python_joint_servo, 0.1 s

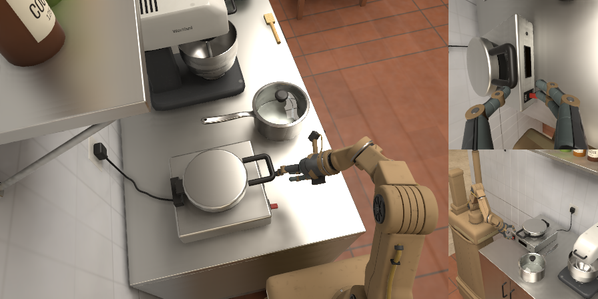R joints 15 27 109 40 61 25, 412 63 1040, 28 61 -74, 0 -77 -63, 38, tips 0 -27 122, 10 26 123, -10 26 123. Torso joints 509. Camera 68 228 1853, 49 -2 -87, -20 -98 -9
arm.servo_j([0.259, 0.472, 1.902, 0.704, 1.065, 0.433])
arm.gripper.move(0.038)
arm.move_thumb(0.000, -0.027, 0.122)
arm.move_index(0.010, 0.026, 0.123)
arm.move_middle(-0.010, 0.026, 0.123)
torso.move(0.509)

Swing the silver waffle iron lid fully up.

arm.servo_j([0.246, 0.540, 1.766, 0.657, 1.141, 0.489])
arm.gripper.move(0.037)
arm.move_thumb(0.000, -0.026, 0.123)
